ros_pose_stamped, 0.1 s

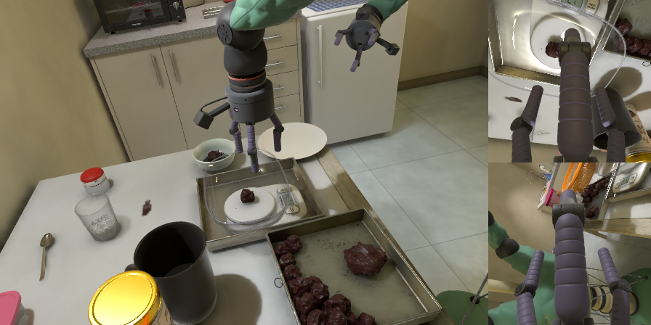R 568 -114 1010, -17 98 -8, 86 11 -50, 80. L 607 280 935, 1 0 -100, -100 3 -1, 76. Camera 262 722 1312, 54 -62 -57, -81 -57 -14
right_pose: {position: {x: 0.5683, y: -0.1145, z: 1.0098}, orientation: {x: -0.604, y: -0.421, z: -0.286, w: 0.613}}
right_gripper: {position: 0.0797}
left_pose: {position: {x: 0.6074, y: 0.2800, z: 0.9350}, orientation: {x: -0.697, y: 0.717, z: -0.003, w: 0.003}}
left_gripper: {position: 0.0757}

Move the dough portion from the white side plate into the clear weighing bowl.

right_pose: {position: {x: 0.5682, y: -0.1145, z: 1.0099}, orientation: {x: -0.604, y: -0.421, z: -0.287, w: 0.613}}
left_pose: {position: {x: 0.5745, y: 0.2740, z: 0.9784}, orientation: {x: -0.697, y: 0.717, z: -0.001, w: 0.000}}
left_gripper: {position: 0.0824}
